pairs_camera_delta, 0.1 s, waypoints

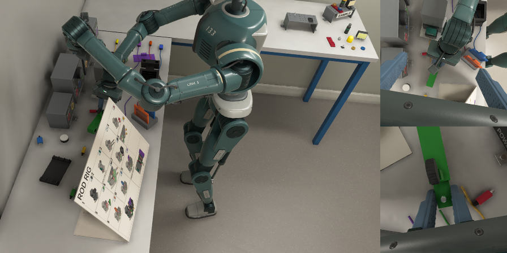R -363 -60 1516, -27 84 46, -92 -36 12, 22. L -338 -245 1277, 1 21 98, 97 23 -6, 106. Base. Camera 1226, 10 -63 -77

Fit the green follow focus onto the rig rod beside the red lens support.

R: position x=+57 y=-100 z=-27 rotation rx=+0.0 ry=-2.1 rz=+3.8 grip=-22 | L: position x=+0 y=+0 z=+4 rotation rx=-0.6 ry=+0.3 rz=-0.3 | base forward=+0 left=-1 turn_left=+0.0
